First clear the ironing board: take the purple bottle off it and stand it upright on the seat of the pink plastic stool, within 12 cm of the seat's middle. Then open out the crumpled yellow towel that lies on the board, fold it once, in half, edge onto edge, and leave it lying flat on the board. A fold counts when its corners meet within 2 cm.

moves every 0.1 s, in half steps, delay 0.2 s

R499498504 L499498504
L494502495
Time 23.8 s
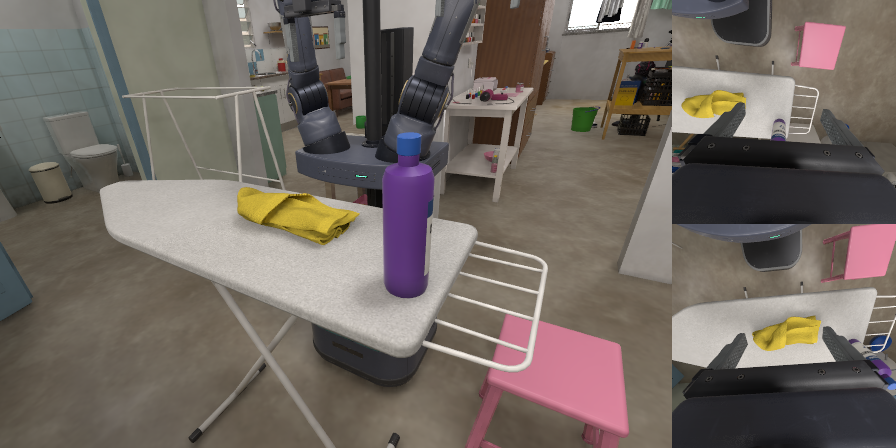C527 R490505459500600500584500446110e473456535 L561491423500600500584500446110e585457494

L485510483500498500500
L473522463497496500500
L462532444497492500500
L454540430497492500500
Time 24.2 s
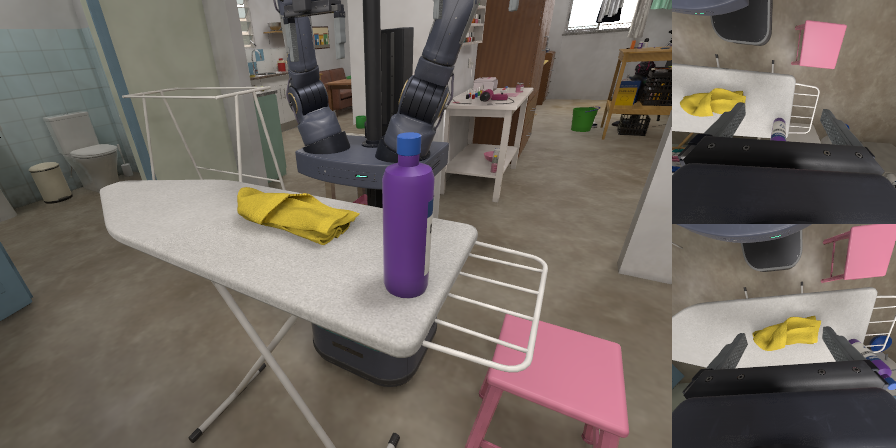C527 R490505459500600500584500446110e473456535 L559493420500600500585500447110e584457492

L446546421496492502500
L444548420496490502500
L445546418496490502500
L445546418496490502500
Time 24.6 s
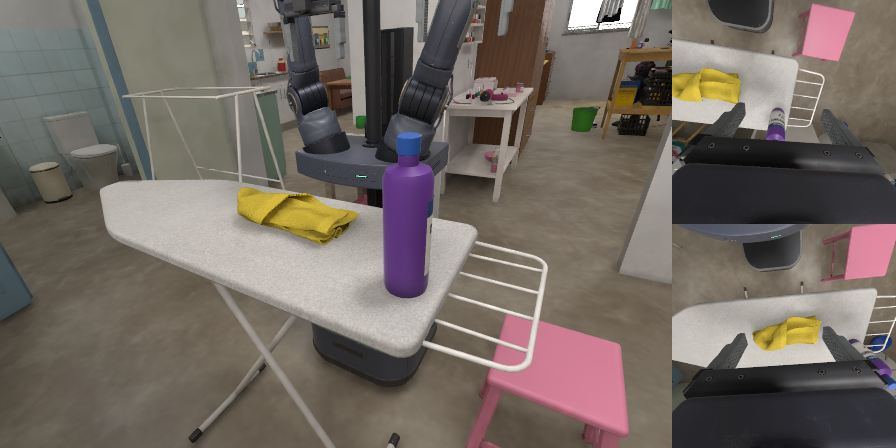C527 R490505459500600500584500446110e473456535 L548502405499600498588500452110e578459479

L444548417496490502500
L442548415496490502500
L445548415496490502500
L448546420496492502500
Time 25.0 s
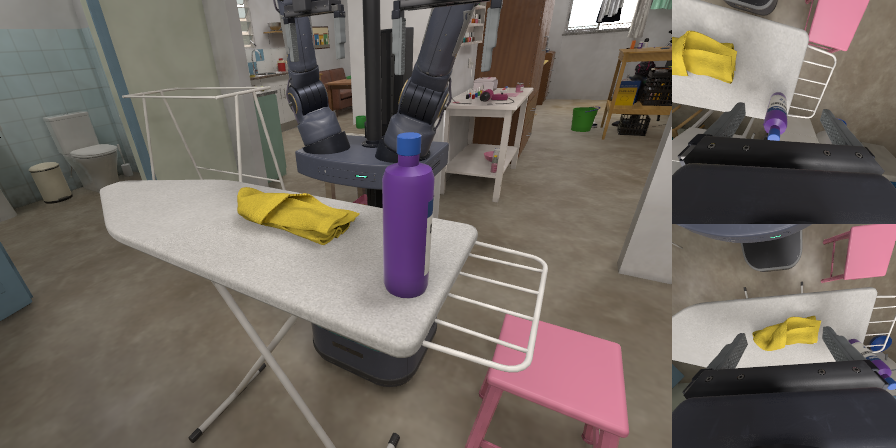C527 R490505459500600500584500446110e473456535 L538511389499600497591500458110e569465462

L452540429496492502500
L460530445497494500500
L472522462497496500500
L485510480497498500500
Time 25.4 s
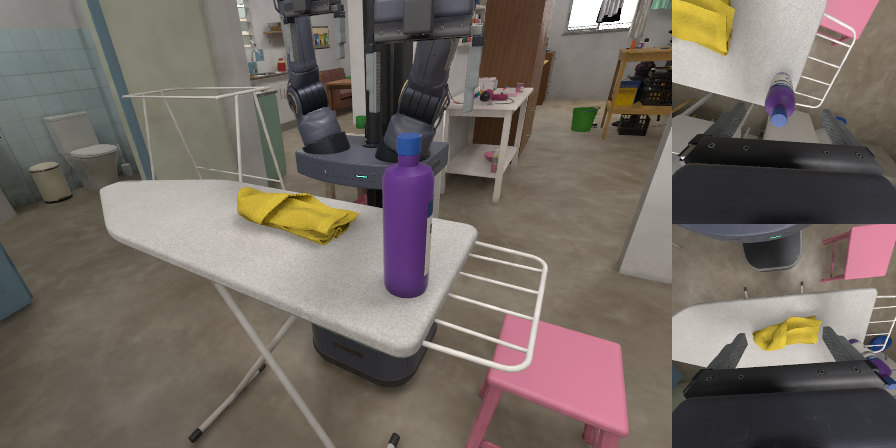C527 R490505459500600500584500446110e473456536 L526522370498600495593500465110e557477447

L495502493
hold
hold
hold
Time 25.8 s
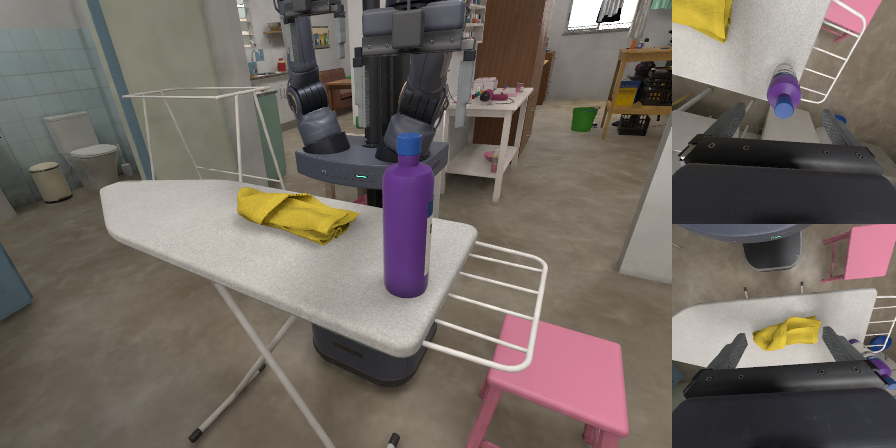C527 R490505460500600500584500446110e473456536 L523524366498600494594500466110e551484441

hold
hold
L499496507
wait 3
L499512502500500500493
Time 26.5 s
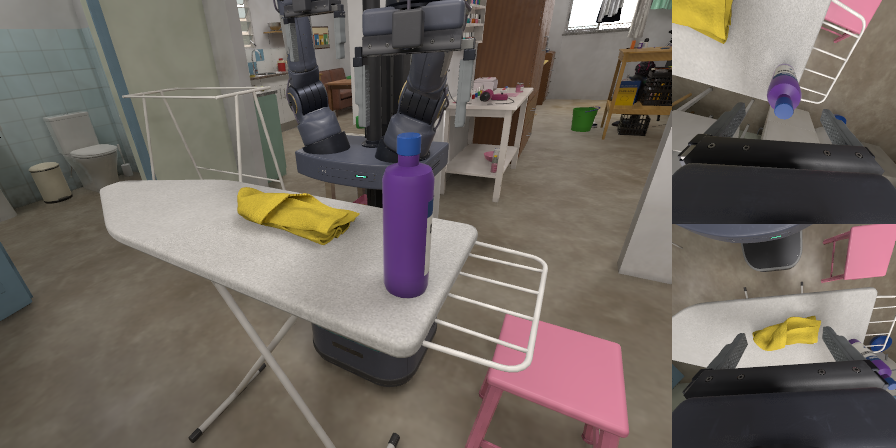C527 R490505459500600500584500446110e473456536 L523524366498600494594500466110e551484442

L499530502
L499550502
L498562499
L498564499500500500497
